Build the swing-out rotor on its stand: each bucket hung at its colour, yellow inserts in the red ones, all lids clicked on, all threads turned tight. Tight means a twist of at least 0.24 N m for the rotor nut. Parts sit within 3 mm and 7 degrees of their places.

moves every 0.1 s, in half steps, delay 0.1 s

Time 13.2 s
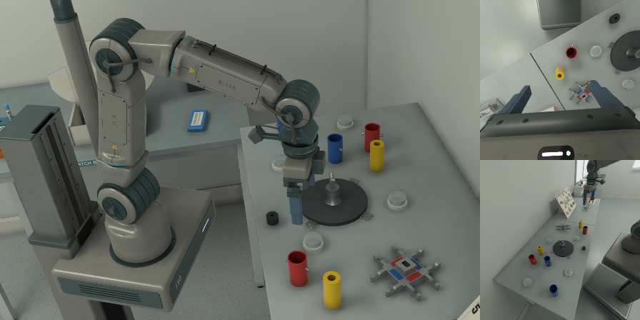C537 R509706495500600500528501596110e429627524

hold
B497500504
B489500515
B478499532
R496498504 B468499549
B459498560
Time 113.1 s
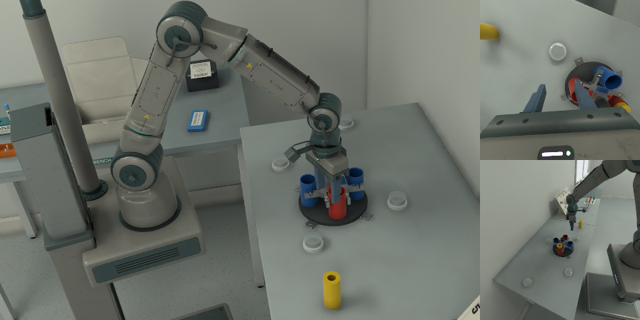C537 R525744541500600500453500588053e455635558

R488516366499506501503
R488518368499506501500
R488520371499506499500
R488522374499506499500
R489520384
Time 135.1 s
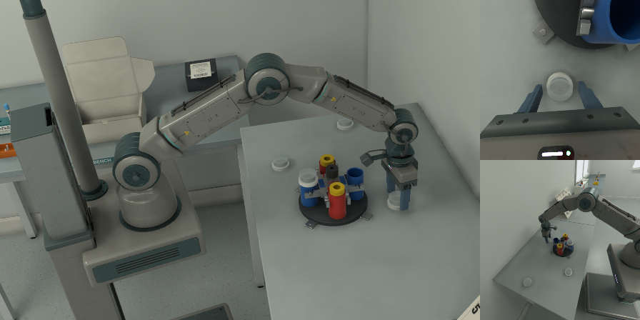C537 R573775570500600500475500597066e496675568

R500500500500500500460
R500500500500500500460
R500500500500500500490
R500500500500500500490
R500498500500500500490
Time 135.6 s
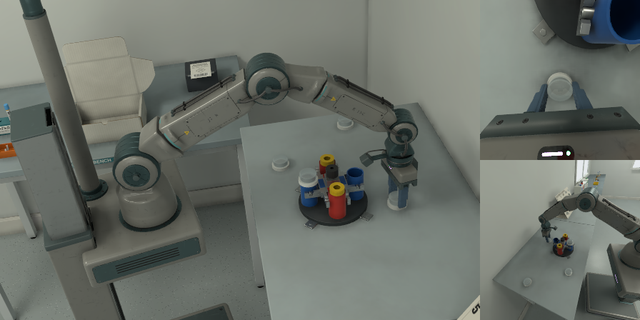C537 R573775570500600500475500597044e496675568

hold
hold
hold
hold
hold
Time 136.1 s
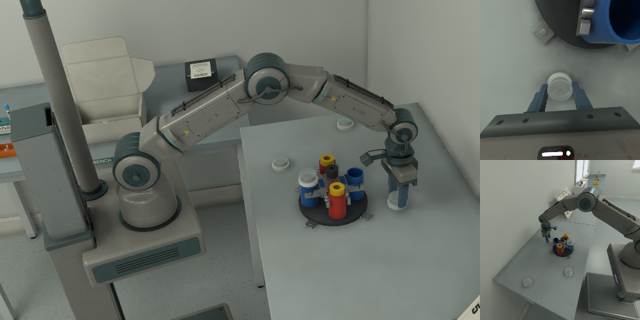C537 R573775570500600500475500597044e496675568

R499484501
R496462501
R483428506500502500500
R467404510
R443394517499502501500
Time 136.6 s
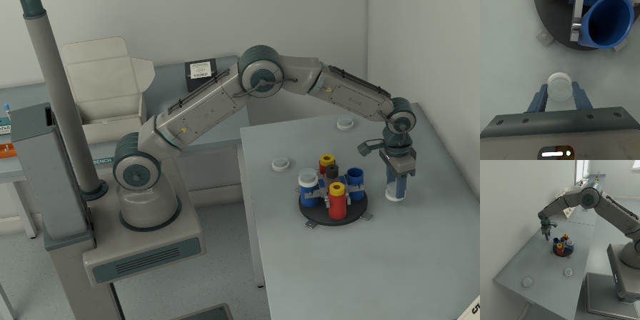C537 R571765571500600500476500597044e493670569

R425402521499504501500
R414432526
R412462528
R431494521
R455510514501502501500
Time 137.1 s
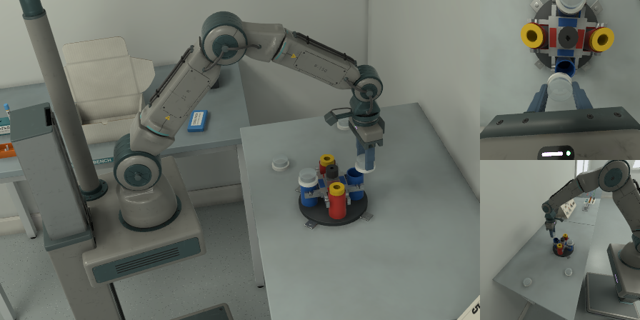C537 R551747577501600500477501597044e474648571

R479512507
hold
hold
hold
hold
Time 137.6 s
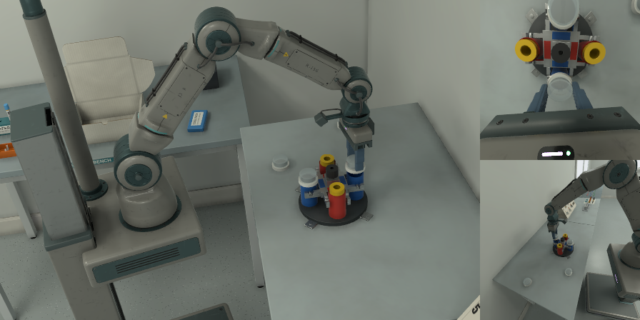C537 R546748578500600500478500598044e471646572

hold
hold
hold
R500504500
R497508500
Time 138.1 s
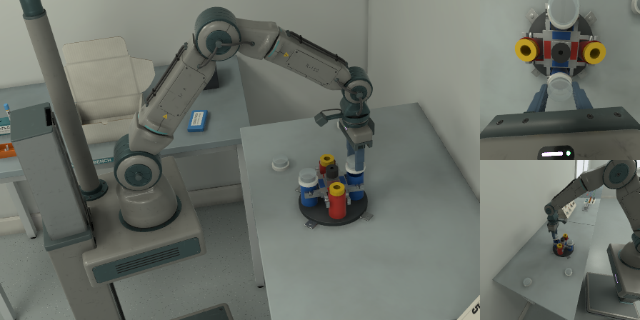C537 R546748578500600500478500598044e471646572

R497510500499500501500
R499510501
R500512500
R500512500
R500510500
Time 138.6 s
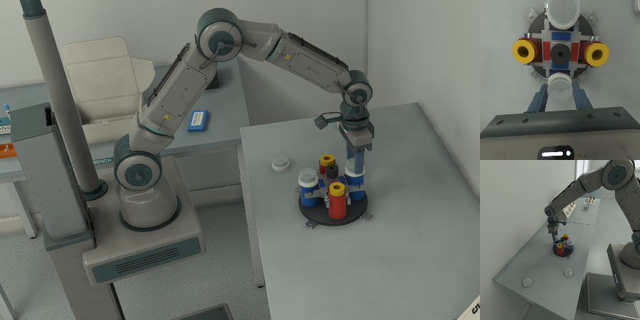C537 R546751578499600499478500598044e472647572

R500510500
R500512500
R499512499
R500510500
hold
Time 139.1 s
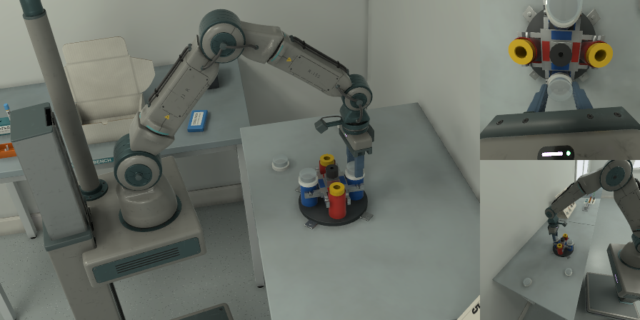C537 R546754578500600500478500598044e473647572

hold
hold
hold
R500510500
R500512500
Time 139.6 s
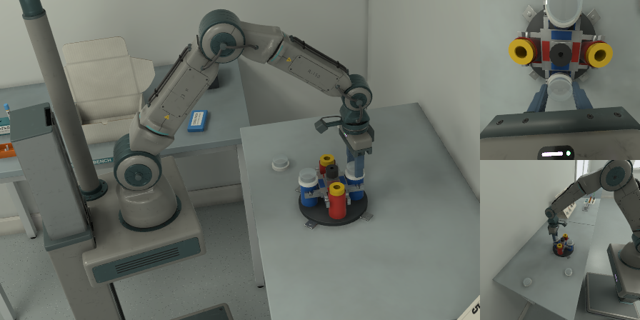C537 R546754578500600500478500598044e473648572

R500514500
R500516500
hold
hold
R500520500
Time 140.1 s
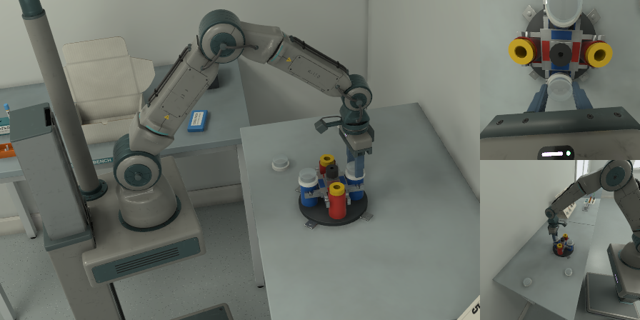C537 R546754578500600500478500598044e473648572

R500522500
R500522500
hold
hold
hold
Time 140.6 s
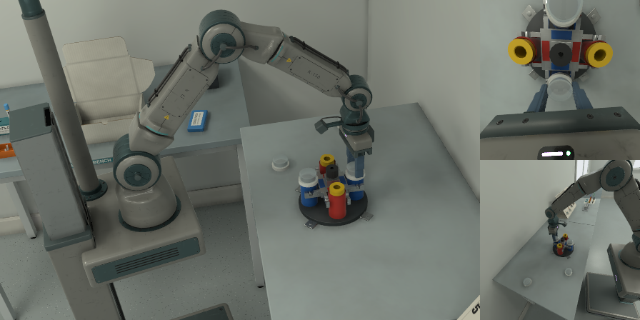C537 R546754578500600500478500598044e474648572

hold
hold
hold
R500510500
R499502499500500500511
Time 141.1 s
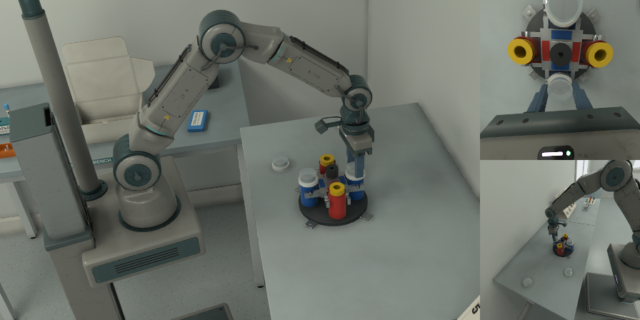C537 R546754578500600500478500598044e474648572

R499498499
R500498500
hold
hold
hold
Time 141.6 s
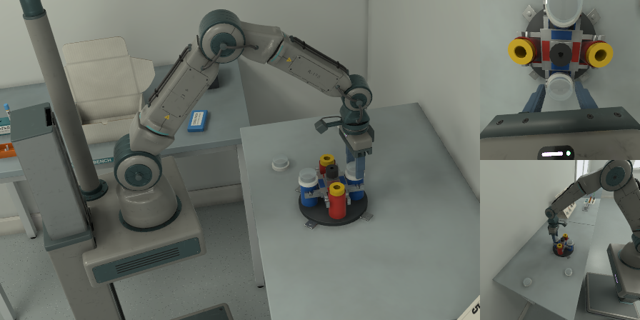C537 R546754578500600500478500598055e473647572

hold
hold
hold
hold
hold
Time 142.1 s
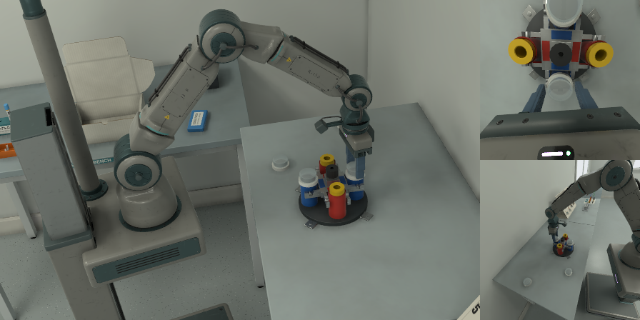C537 R546754578500600500478500598055e473647572

hold
hold
hold
hold
hold
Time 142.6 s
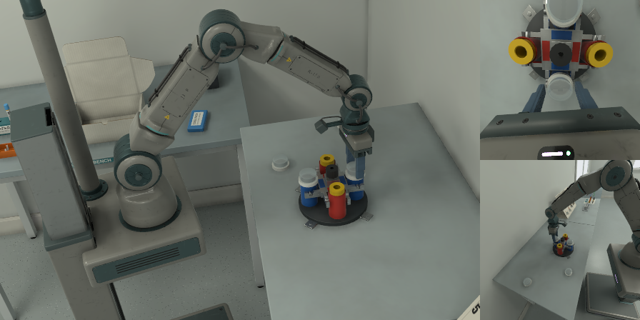C537 R546754578500600500478500598055e473647572

R500486500
R499470501
R486456511
R472454525
R447466549
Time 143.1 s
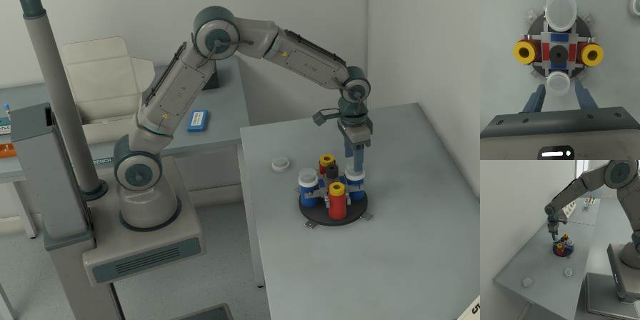C537 R545747580500600500478500598055e470645572

R426484570500500500506
R412504582
R411518583499500501505
R412532582
R413540583
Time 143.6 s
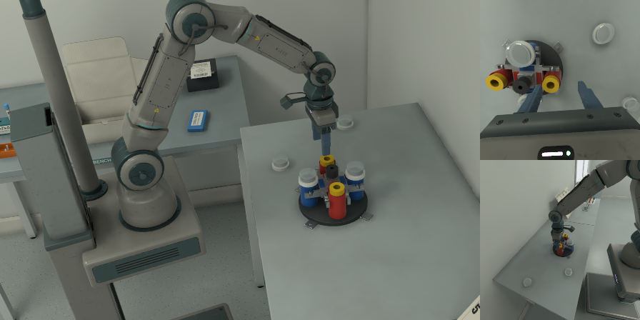C537 R526746596500600499478501598066e457637577

R415548579
R419556575
R426564568
R438562559
R456548541501502499500
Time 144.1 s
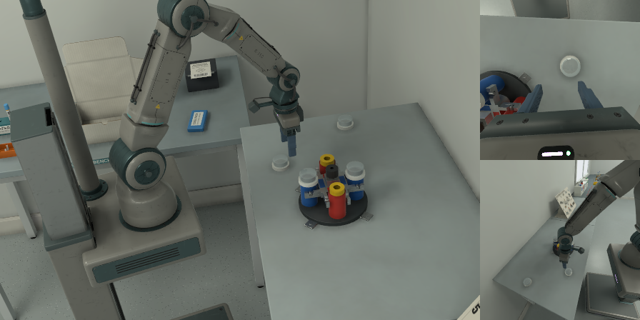C537 R503761618500600499478501598066e452637587

R473532524
R487514510
hold
R500500500
hold
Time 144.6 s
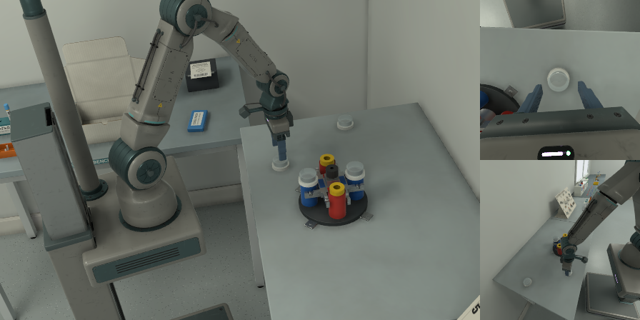C537 R498767622500600500479501598066e453639592

hold
hold
hold
hold
hold
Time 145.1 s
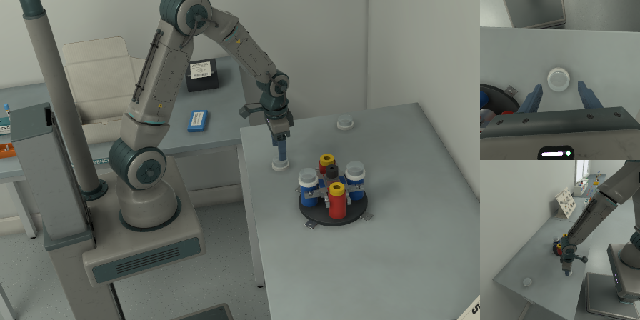C537 R498767622500600500479500598066e453639592

hold
hold
hold
hold
hold
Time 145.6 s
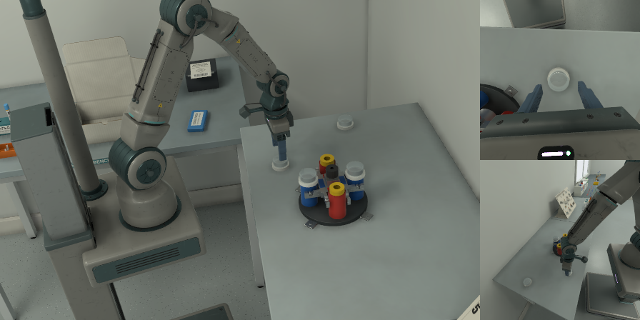C537 R498767622500600500479500598066e453639592

hold
R500518497
R500536494
R501540496
R500532497
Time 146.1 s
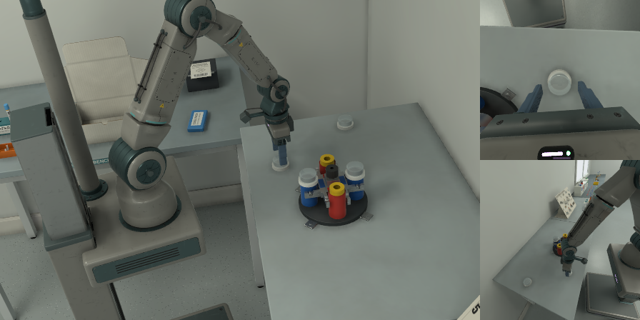C537 R498772622500600500479500598066e455641593

R500520500
R500510500
R500504500
hold
R500500500501500501460
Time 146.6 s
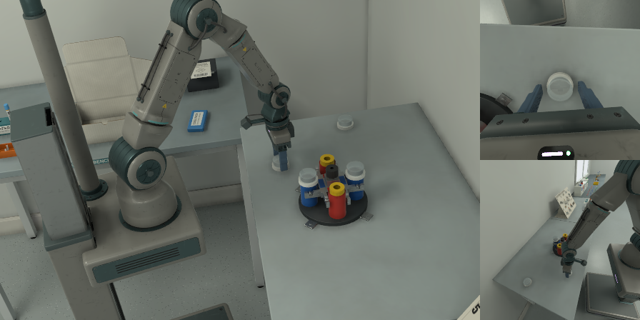C537 R498775621500600500479500598066e458643595

R500498500501500501460
R500500500500500500460
R500500500500500500490
R500500500500500500490
R500500500500500500490
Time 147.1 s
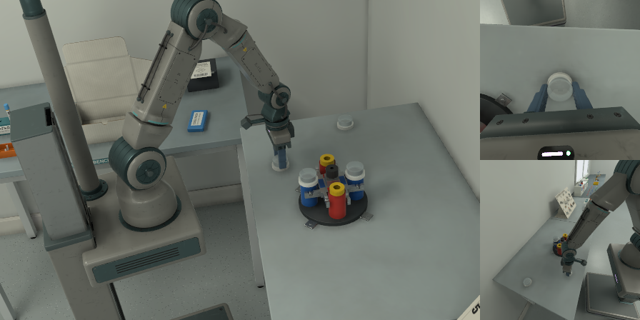C537 R498775622500600500479500598044e458643594

hold
hold
hold
hold
hold
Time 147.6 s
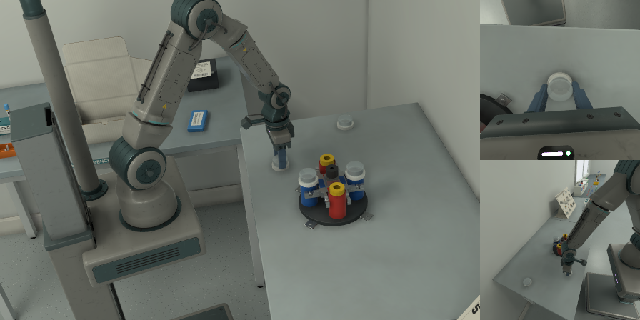C537 R498775622500600500479500598044e458643595

hold
hold
hold
hold
hold
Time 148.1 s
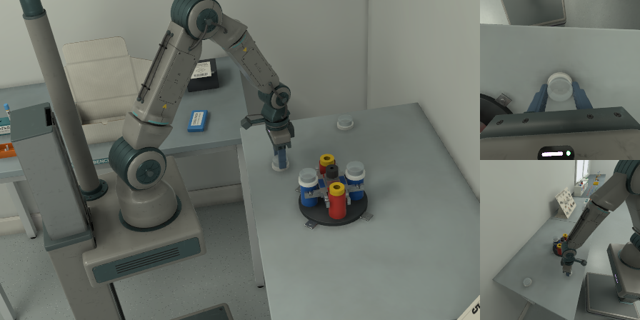C537 R498775622500600500479500598044e458643595

R501484499
R501464496
R510434482
R519414465
R534408441
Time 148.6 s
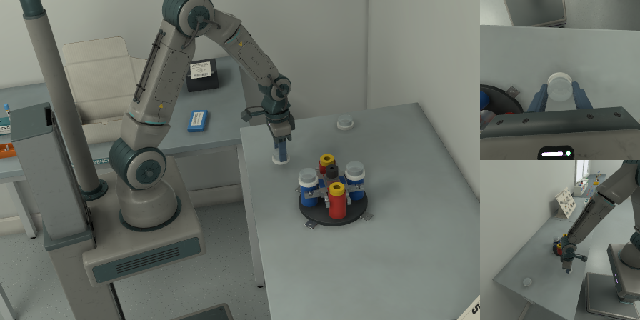C537 R499766619500600500479500598044e454640591

R544414422
R553428408
R556440400
R557450396
R560458393499502499500
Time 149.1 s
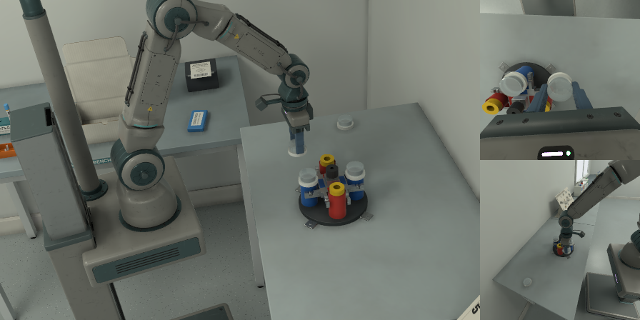C537 R512746597500600500479500598044e447633577

R561468391
R563476390
R560484396
R554492404
R540500429
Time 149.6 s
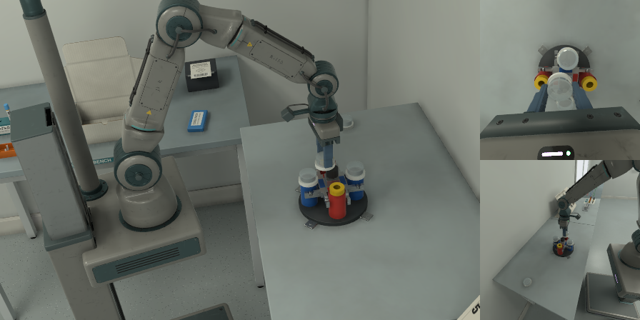C537 R528739569500600500480500598044e452634568

R526504455
R511502480
R503502494500502500500
hold
hold
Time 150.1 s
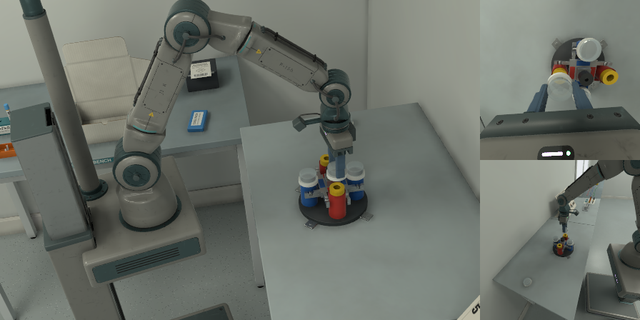C537 R533740561500600500480500598044e457636565

hold
hold
hold
hold
hold
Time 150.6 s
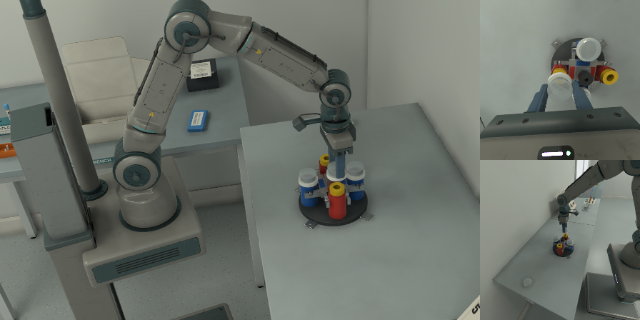C537 R533740561500600500480500598044e457636565

hold
hold
hold
hold
hold
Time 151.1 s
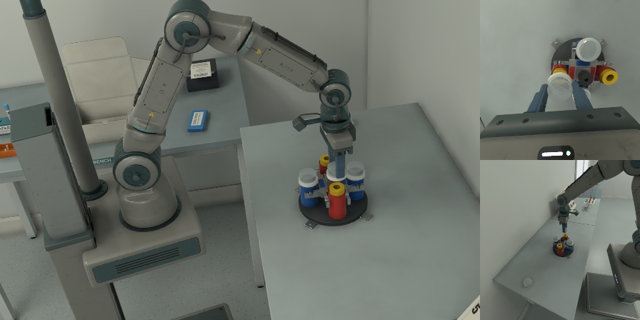C537 R533740561500600500480500598044e457636565

hold
hold
hold
hold
R499502499
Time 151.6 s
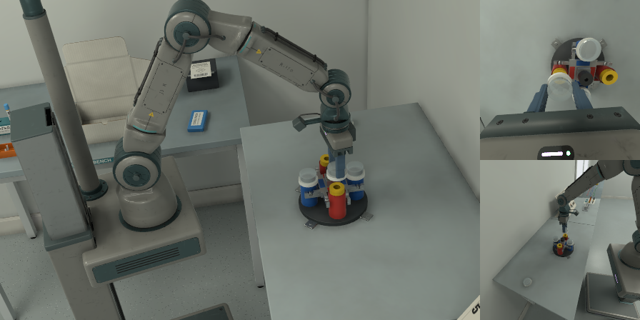C537 R533740561500600500480500598044e457636565

R499506499
R499508499500500503500
R500510500
R500510500
R500512500
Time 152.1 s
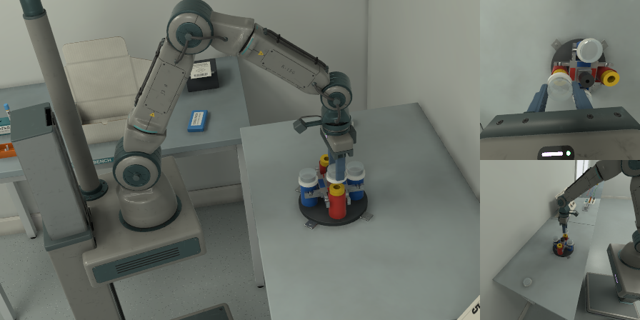C537 R533741561499600500480500598044e459637565

R500512500
R500512500
R500510500
R500510500
R500510500
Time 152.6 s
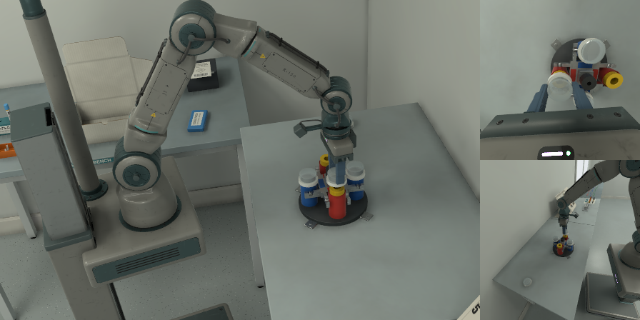C537 R533744561499600500480500598044e460638565

R500512500
R500510500
R500510500
R500510500
R500512500
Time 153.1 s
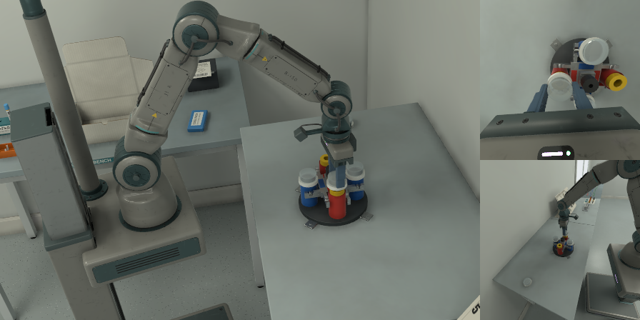C537 R533747561499600500480500598044e461638565

R500512500
R500510500
R500510500
R500510500
R500512500
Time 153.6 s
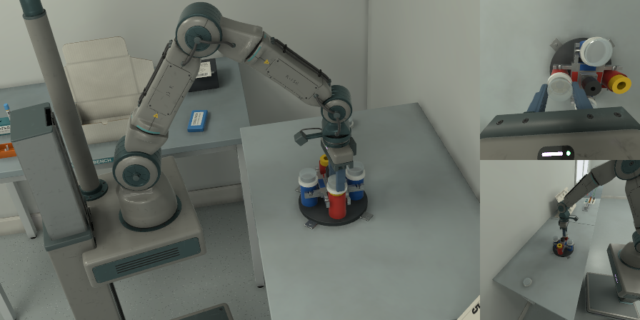C537 R533750561499600500480500598044e463639565

R499510501
R499510501
R500510500
R500512500
R500512500
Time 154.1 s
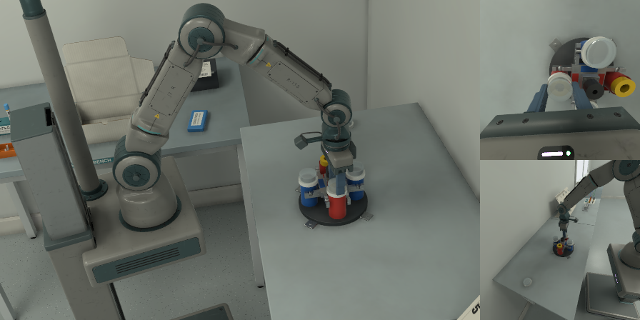C537 R533753561499600500480500598044e464640565

R499510501
hold
R499508499
R500500500500500500500
hold
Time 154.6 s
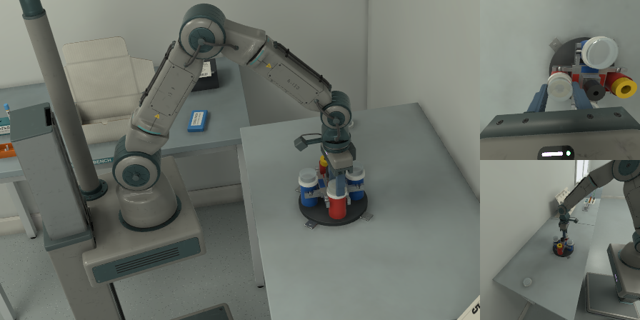C537 R532754561499600500480500598044e465640565

hold
hold
hold
hold
hold
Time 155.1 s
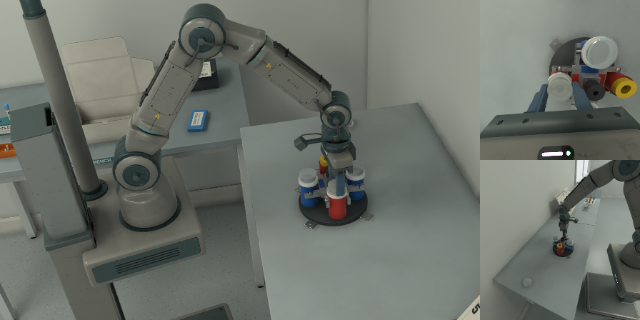C537 R532754561499600500480500598044e464640566

hold
hold
R500508500
R500516500
R500520500
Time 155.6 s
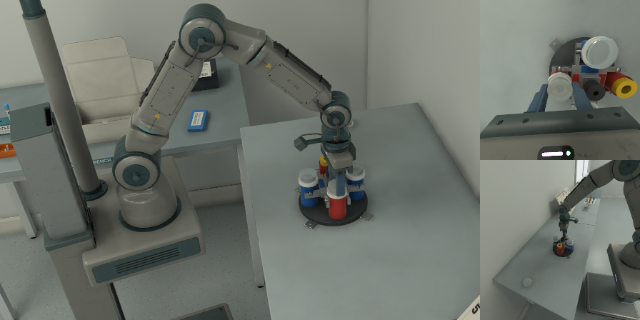C537 R532754561500600500480500598044e465640566

R500524500
R500524500
hold
hold
hold
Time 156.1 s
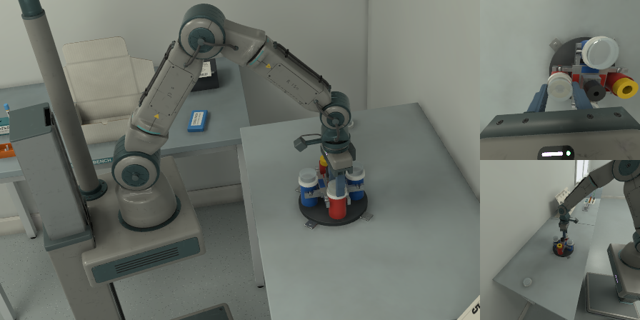C537 R532754561500600500480500598044e465641565

hold
hold
R500512500
R500502500500500503511
hold
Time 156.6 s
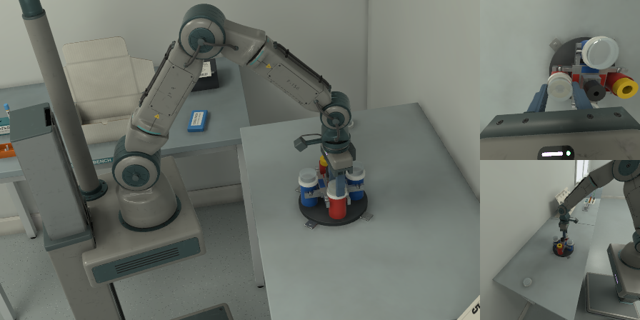C537 R532754561500600500480500598044e465641565

R500502500500500500500
hold
hold
R500498500
hold
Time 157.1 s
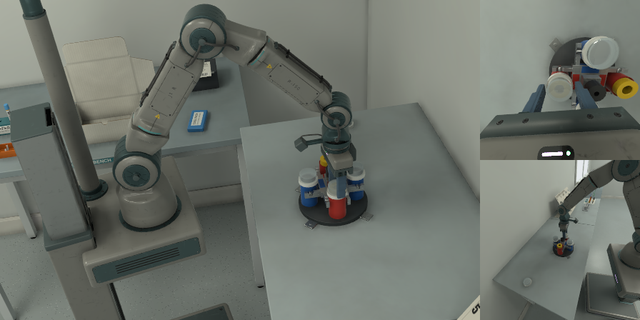C537 R533754561499600500480500598055e465641565

hold
hold
R500486500
R500470503
R503458517
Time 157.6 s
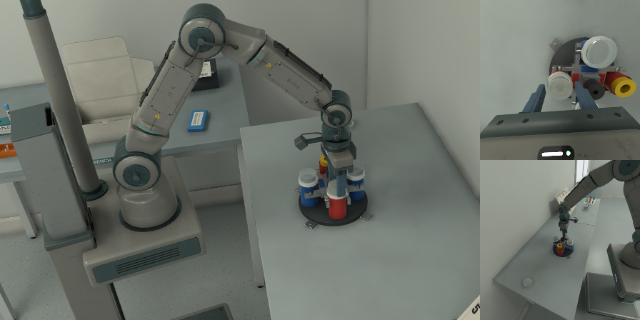C537 R533752561499600500480500598055e464640565

R507458538
R514470571500498500500
R518486600500498500504
R521500617
R522510622500498500506
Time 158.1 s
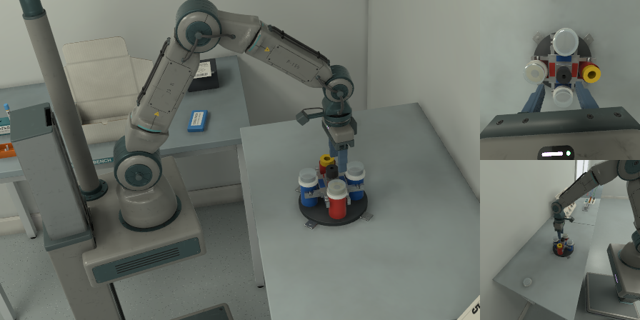C537 R535745578499600500480500598059e462639570

R522514622
R522520622500498500503
R522522622
R522526622501498499500
R522528619501498499500
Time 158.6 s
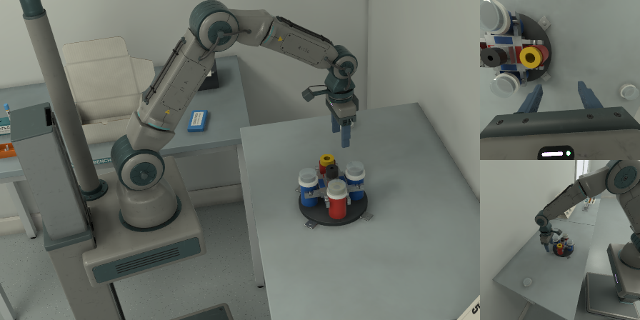C537 R541749610499600499478501598066e469646584

R521530617
R522532619500498500500
R522534619
R521538617501498499500
R519538616501498499500
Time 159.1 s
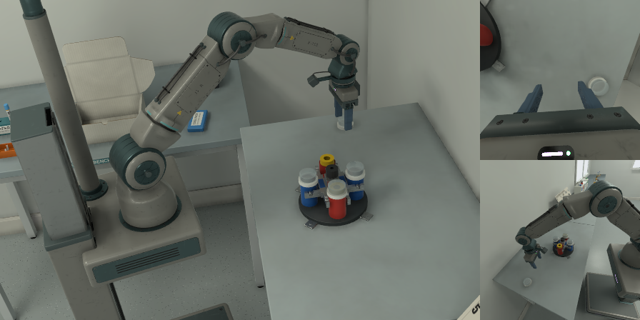C537 R547757641499600499477501597066e477661601

R518538609501498499500
R517536596
R514528568
R508518542
R506508520
